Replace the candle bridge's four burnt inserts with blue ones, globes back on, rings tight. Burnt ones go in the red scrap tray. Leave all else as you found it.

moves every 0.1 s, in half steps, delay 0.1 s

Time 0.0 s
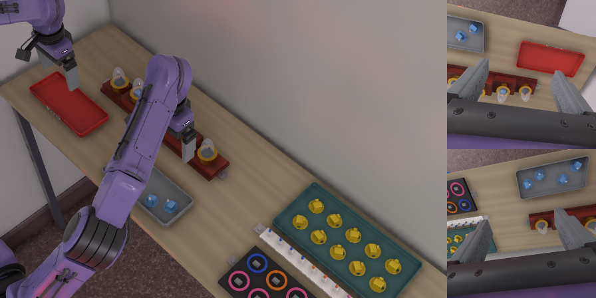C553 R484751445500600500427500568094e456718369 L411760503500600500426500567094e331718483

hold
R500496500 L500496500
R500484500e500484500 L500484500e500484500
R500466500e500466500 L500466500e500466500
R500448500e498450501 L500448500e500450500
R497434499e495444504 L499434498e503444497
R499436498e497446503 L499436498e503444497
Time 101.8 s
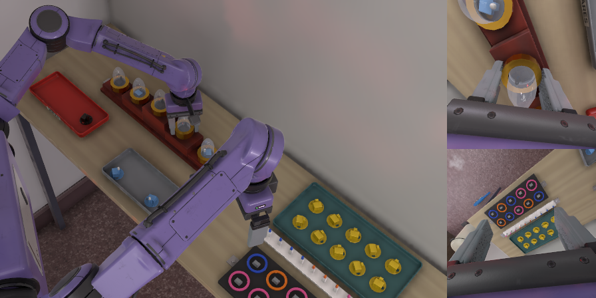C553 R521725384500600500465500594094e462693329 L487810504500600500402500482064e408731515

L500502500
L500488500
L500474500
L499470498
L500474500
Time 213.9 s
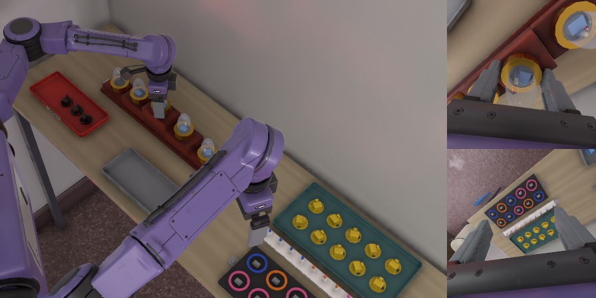C553 R521725384500600500465500594094e462693329 L471805520500600500496500600061e387749525

L500500500499360498500
L500498500499358498500e500492500
L500500500500368500500
L500500500500382500500
L500500500500414500500
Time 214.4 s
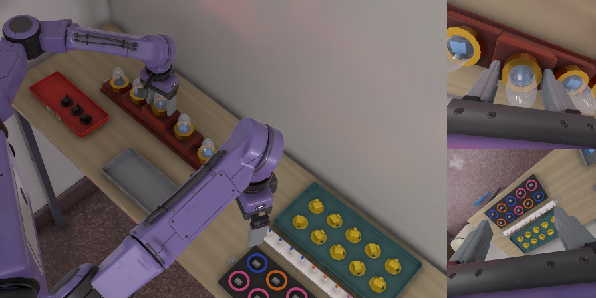C553 R521725384500600500465500594094e462693330 L471805520500600500413500549061e387747525

L500500500500450500500
L499500498
hold
L500498500500500500460
L500500500500500500460
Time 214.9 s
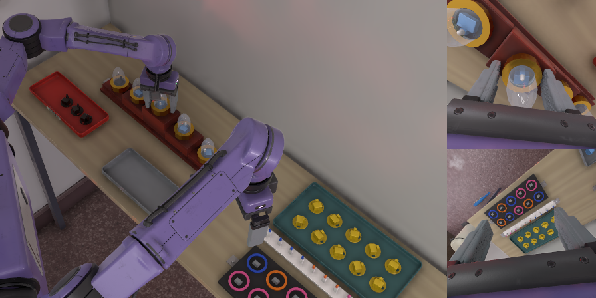C553 R521725384500600500465500594094e462693329 L471805520500600500402500521061e387746525

L500500500500500500460
L500500500500500500490
L500500500499516498490
L500500500500544500490
L502500499500580500500e498508501
L502500499500610500500
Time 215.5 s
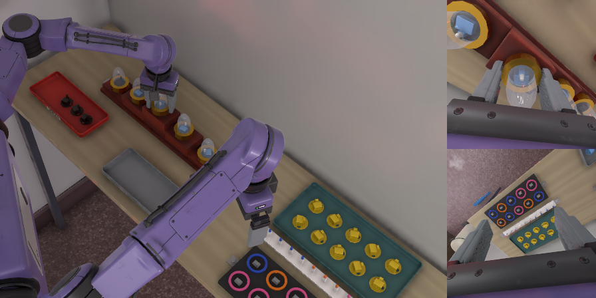C553 R521725384500600500465500594094e462693329 L470805520500600500404500529054e387746525

L502500499500628500500
L500500500500636500500e501516502
L500500500500638500500
L500500500500638500500
L500500500500638500500
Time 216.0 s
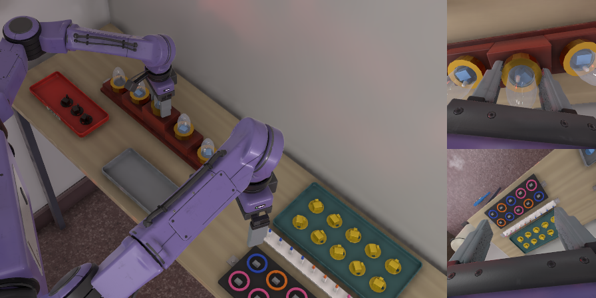C553 R521725384500600500465500594094e462693329 L471805520500600500463500593054e387749525

L500500500501638502500e503512501
L500500500501640502500
L500500500501640502500
Re501500502 L500500500501640502500e502514499
L500500500501638502500
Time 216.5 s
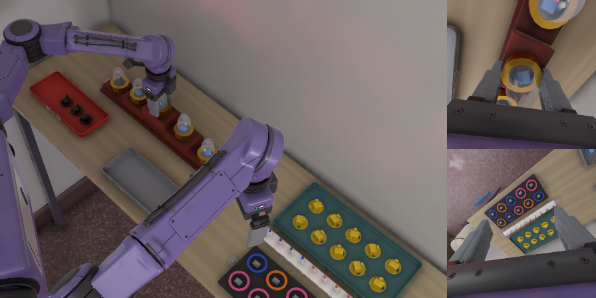C553 R521725384500600500465500594094e462693330 L471805520500600500560500580054e387751525

L500500500501638502500
L500500500503638501500
L500500500503640501500e504512499
L500500500502640499500
L500500500502640499500
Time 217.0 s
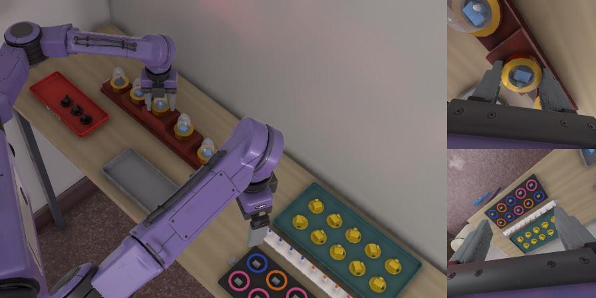C553 R521725384500600500465500594094e462693330 L470805520500600499600500491054e387753525

L500500500502638499500e504512499
L502500499502638499500
L502500499502640499500
L502500499502632499500e504512499
L502498499502616499500
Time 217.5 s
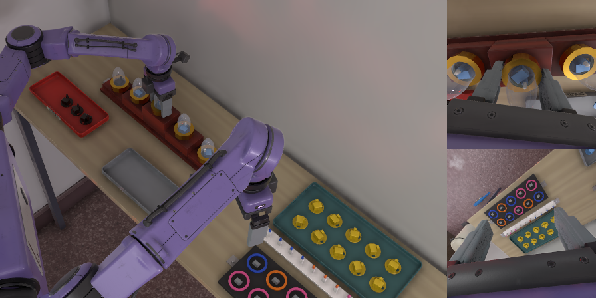C553 R521725385500600500465500594094e462693330 L470805520500600499544499410054e387756525

L500498500502586499500
L500498500502552499490
L500500500500524500490
L500500500500510500490
hold
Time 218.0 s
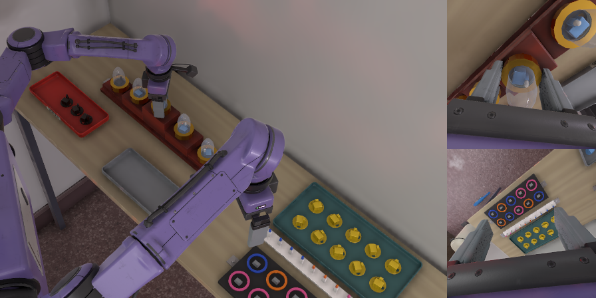C553 R521725384500600500465500594094e462693330 L471805520500600500490500401055e387757525

hold
hold
hold
L500500500500504500510
L500500500500504500507
hold
